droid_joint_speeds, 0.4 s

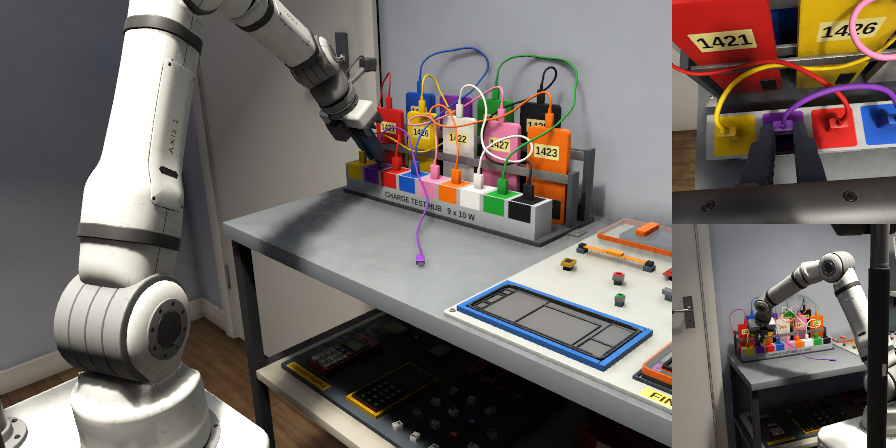R joints -23 21 97 -29 34 48, 670 194 870, 57 -5 -82, -8 -100 0, 15. Torso joints 266. Base. Camera -181 -621 1152, 63 70 -34, 72 -69 -7

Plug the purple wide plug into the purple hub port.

[0.00, 0.05, 0.04, -0.06, -0.07, 0.08, 1.00, -0.001, 0.000, 0.000, 0.000]
